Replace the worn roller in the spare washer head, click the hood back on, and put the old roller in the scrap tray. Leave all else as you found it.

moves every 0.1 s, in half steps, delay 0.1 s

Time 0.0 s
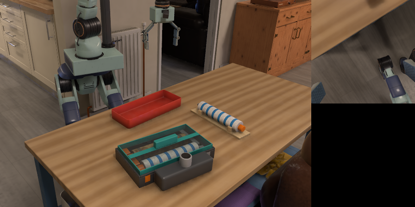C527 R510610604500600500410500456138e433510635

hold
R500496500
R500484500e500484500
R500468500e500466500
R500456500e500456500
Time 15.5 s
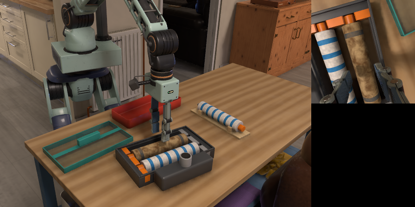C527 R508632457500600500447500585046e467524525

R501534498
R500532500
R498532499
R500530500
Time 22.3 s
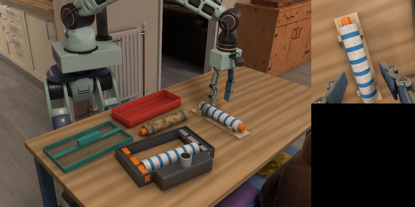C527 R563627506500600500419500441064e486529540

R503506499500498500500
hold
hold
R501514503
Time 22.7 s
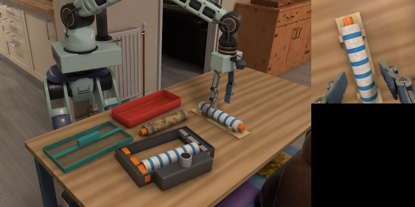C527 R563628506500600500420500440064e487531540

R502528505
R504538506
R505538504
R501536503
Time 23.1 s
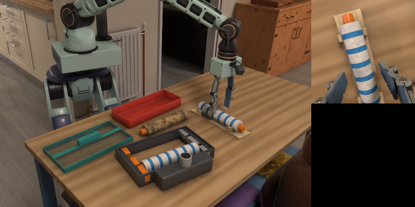C527 R564634506500600500420500440064e488533540

R499534502
R500528500
R500524500
R500516500
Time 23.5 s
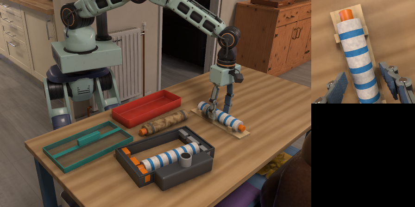C527 R564641507500600500420500440064e490536539

hold
hold
R500498500500500500467
hold
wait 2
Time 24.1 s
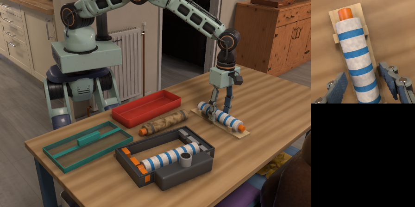C527 R564643507500600500420500440064e490537539

hold
hold
hold
hold
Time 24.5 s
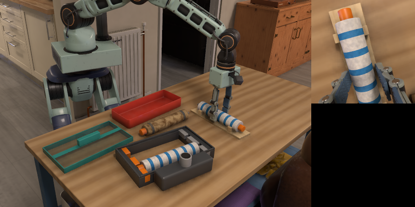C527 R564643507500600500420500440043e490537539

hold
hold
hold
hold
R500482500
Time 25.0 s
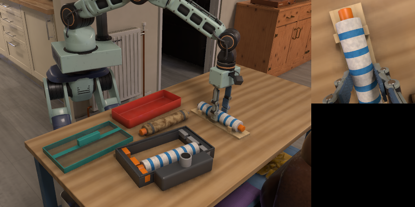C527 R564643507500600500420500440040e490537539

R500460500
R498434499500502500500
R493424495500506500500
R480424480500518500500
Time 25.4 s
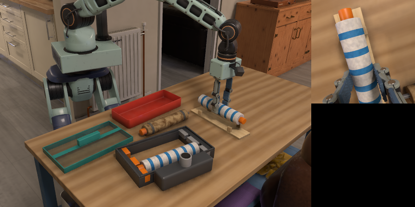C527 R564633507500600500419500441040e489533540

R461438465500532500500
R442462448500548500500
R432484440500558500500
R428496436502562501500
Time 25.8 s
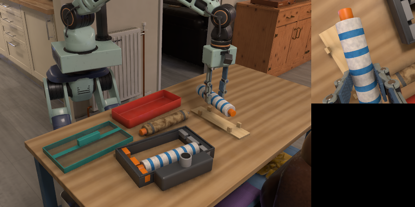C527 R554621498500600500406500465040e482524540

R426498435500562500500
R424500434500562500500
R426500435500562500500
R425500432499562502500
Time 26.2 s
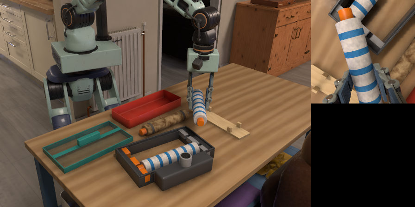C527 R538621484500600500401500512040e475519536

R427498433499562502500
R426498435500562500500
R426500435500562500500
R427502438500560500500
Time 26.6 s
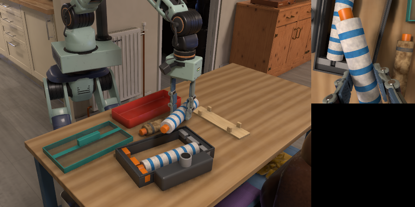C527 R522621469500600500417500556040e470518532

R432508440499556502500e476508474
R446528453497544501500e485516474
R463546469498530499500e496520479
R483550484500516500500
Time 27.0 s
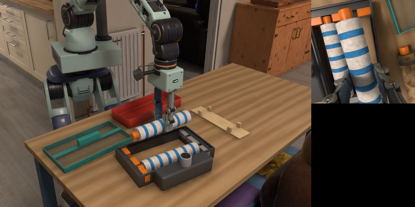C527 R509626458500600500443500582040e466520526

R492540492500506500500
R498524499
R499508502
hold
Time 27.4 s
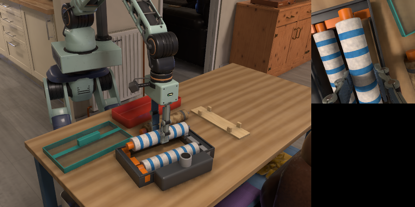C527 R508633456500600500448500585040e466524524

hold
R502512501
R502524501
R502530501
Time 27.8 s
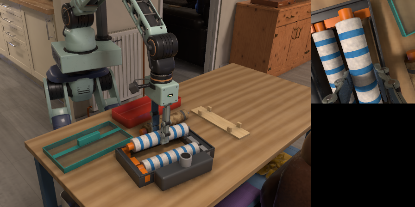C527 R508635457500600500447500585040e467525524

R502526501
R500526500
R500526500
R500526500
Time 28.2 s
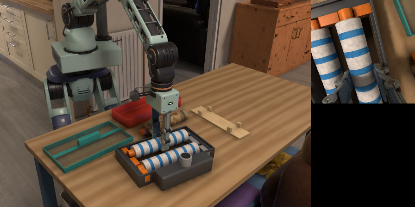C527 R508641457500600500447500585040e468528522

R499522502
R500514500
hold
hold
